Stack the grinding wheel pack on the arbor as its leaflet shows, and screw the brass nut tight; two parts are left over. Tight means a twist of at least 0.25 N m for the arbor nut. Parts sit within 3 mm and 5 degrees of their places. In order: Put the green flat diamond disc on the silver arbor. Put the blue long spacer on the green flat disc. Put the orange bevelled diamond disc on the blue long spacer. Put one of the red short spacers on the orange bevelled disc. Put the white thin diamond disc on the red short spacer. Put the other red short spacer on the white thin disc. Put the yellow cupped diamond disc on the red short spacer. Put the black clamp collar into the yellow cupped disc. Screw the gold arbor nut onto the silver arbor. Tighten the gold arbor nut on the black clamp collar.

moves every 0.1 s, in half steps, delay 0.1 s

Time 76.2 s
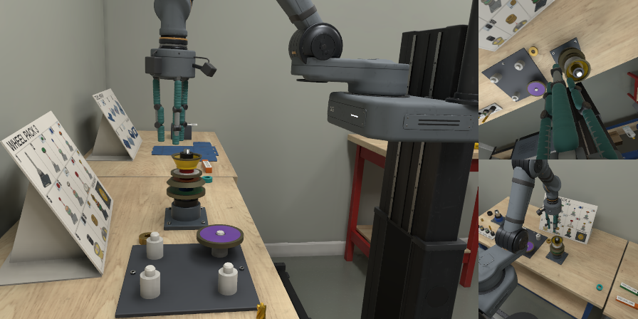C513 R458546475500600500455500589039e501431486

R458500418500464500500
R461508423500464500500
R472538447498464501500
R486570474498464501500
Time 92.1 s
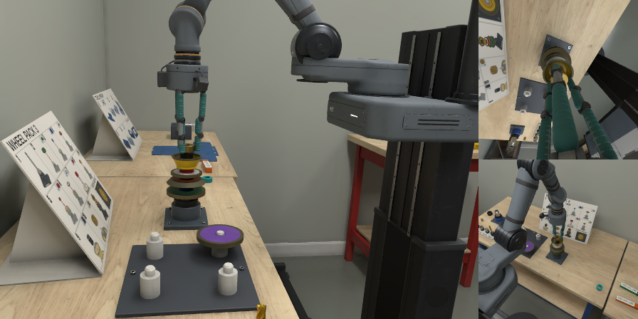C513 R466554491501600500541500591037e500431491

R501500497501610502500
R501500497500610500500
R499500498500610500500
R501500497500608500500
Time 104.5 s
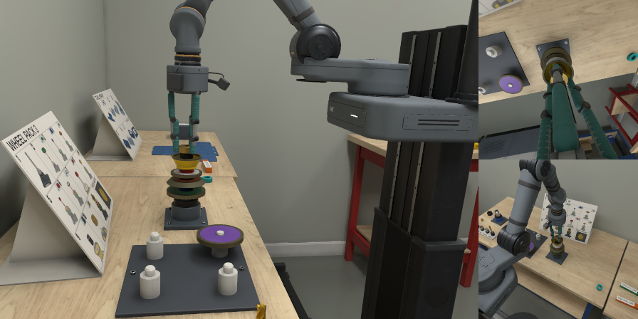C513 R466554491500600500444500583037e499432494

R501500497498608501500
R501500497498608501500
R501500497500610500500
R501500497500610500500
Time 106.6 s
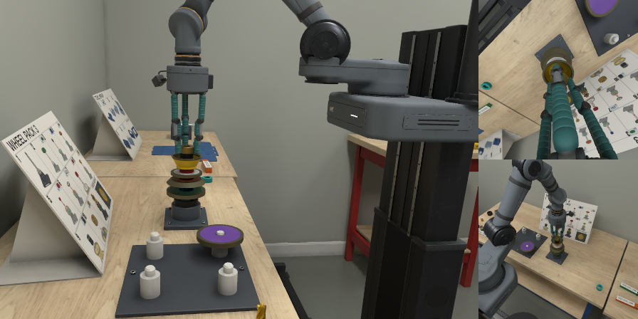C513 R466555491500600500527500404037e500433485

R500500500500452500500
R498500501500416500500
R499500503500400500500
R500500500500396500500
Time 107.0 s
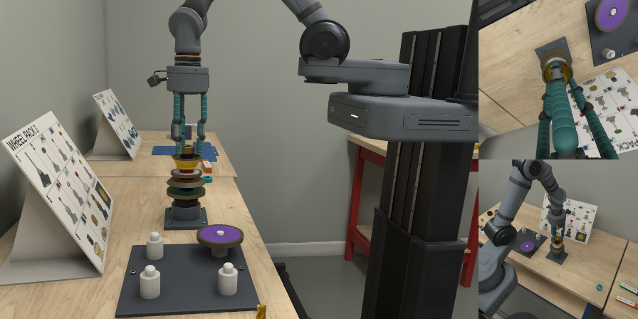C513 R466555490500600500557500418047e500433485

R502500499500396500500
R500500500500398500500
R498500501498398501500
R500500500498398501500
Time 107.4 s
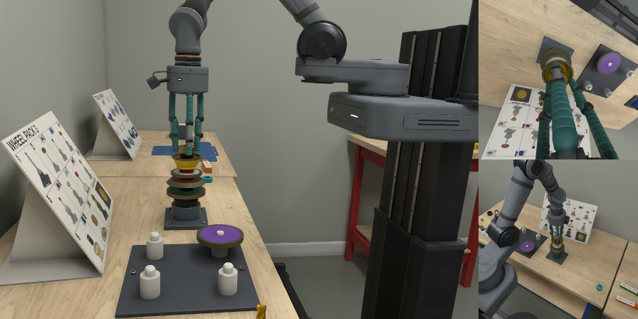C513 R466554490500600501598500483047e500432487

R500500500500396500500
R500500500500398500500
R500500500500398500500
R500500500500398500500
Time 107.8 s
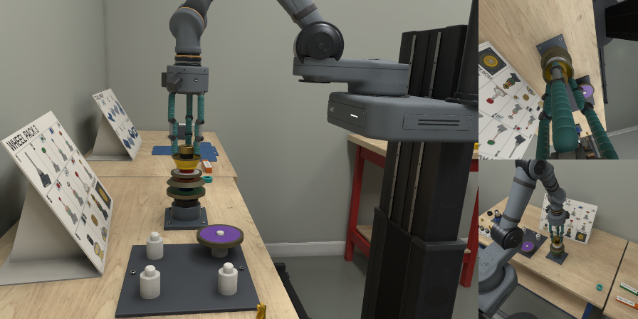C513 R466555490500600500582500557047e499432489

R500500500499396498500
R500500500499398498500
R500500500500398500500
R500500500500398500500
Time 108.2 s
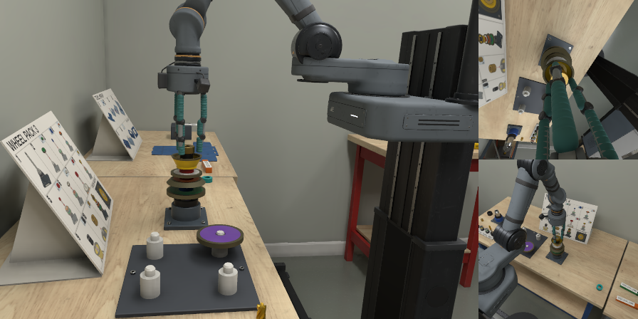C513 R466555490500600500519500598047e499432491

R500500500500398500500
R500500500500398500500
R500500500500398500500
R500500500499398498500
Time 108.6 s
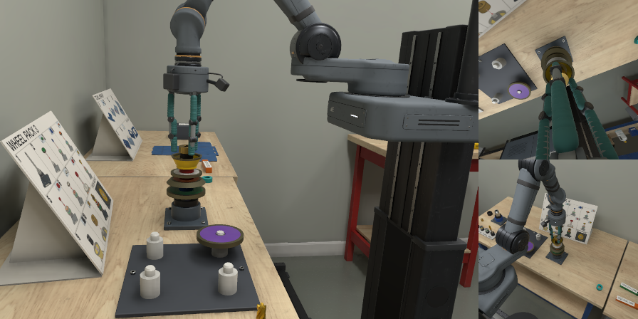C513 R466555490500600500445499583047e499432493

R500500500499396498500
R500500500500396500500
R500500500500398500500
R500500500500398500500
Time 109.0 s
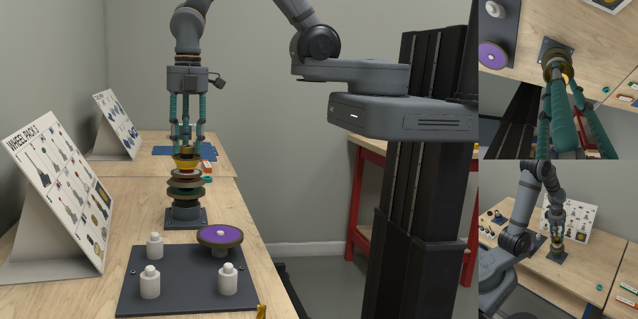C513 R466554490500600500402500521047e500432495

R500500500500396500500
R500500500500404500500
R501500502500442500500
R500500500500480500500
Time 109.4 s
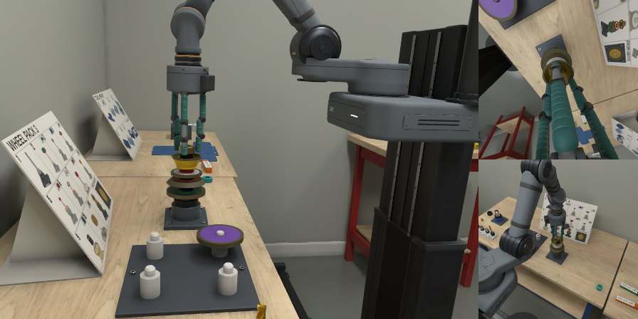C513 R466554490500600500415500448047e500433496

hold
hold
R500500500500504500480
R501500502500512500500
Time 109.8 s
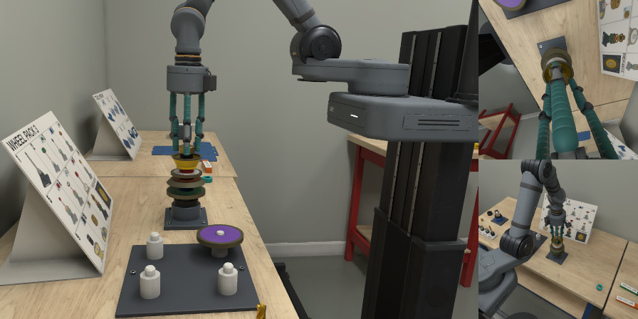C513 R466554490500600500420500440047e500433496

R501500502500546500500
R500500500500582500500
R499500498500598500500
R499500498500602500500
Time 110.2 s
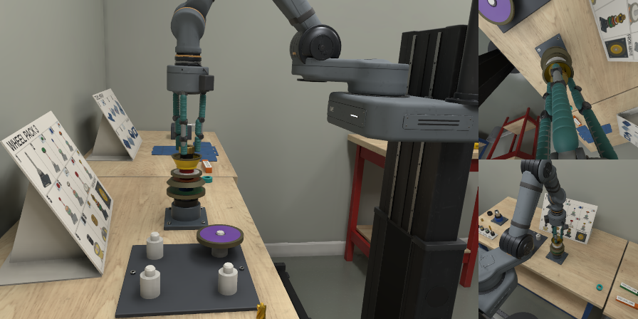C513 R466554491500600500405500470039e500433496

R499500498498602501500
R499500498498600501500
R499500498498602501500
R499500498498602501500
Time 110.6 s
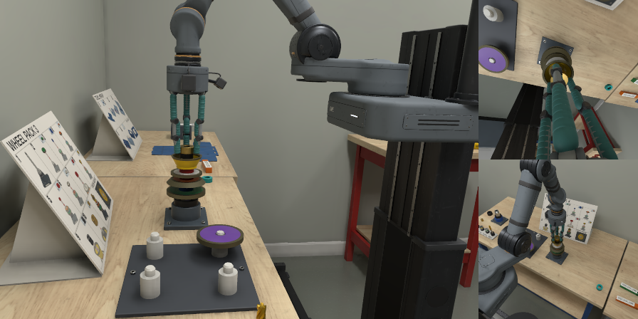C513 R466555491500600501410500544039e499432494

R499500498498602501500
R499500498498600501500
R499500498498600501500
R499500498498602501500
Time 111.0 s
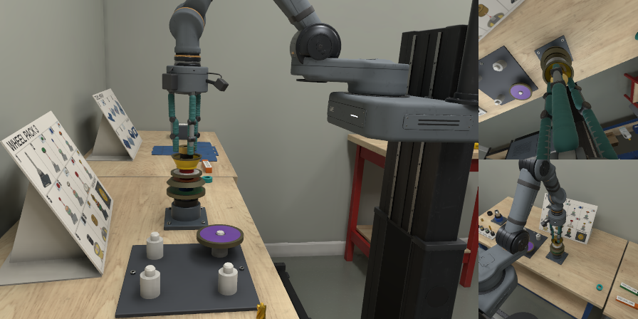C513 R466555491500600500465500594039e499432492

R501500497498602501500
R501500497499602503500
R501500497501600502500
R499500498501600502500
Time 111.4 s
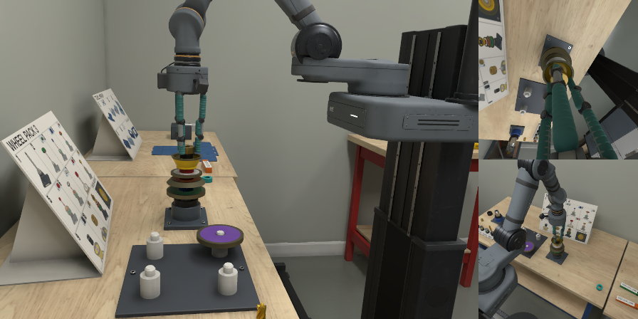C513 R466555491501600500540500592039e499432491

R499500498501600502500
R499500498501602502500
R501500497501600502500
R501500497501600502500
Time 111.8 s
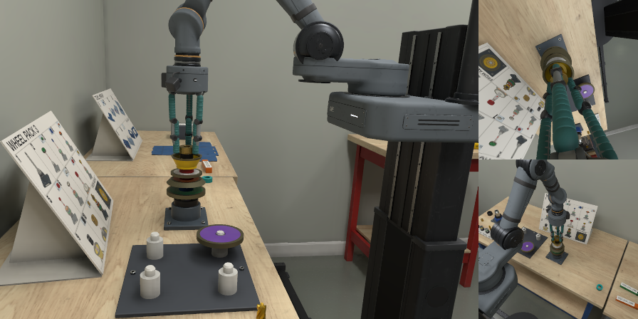C513 R466555491501600500592500538038e499432489

R501500497501602502500
R501500497500600500500e501500497
R501500497500590500500
R502500499500578500500
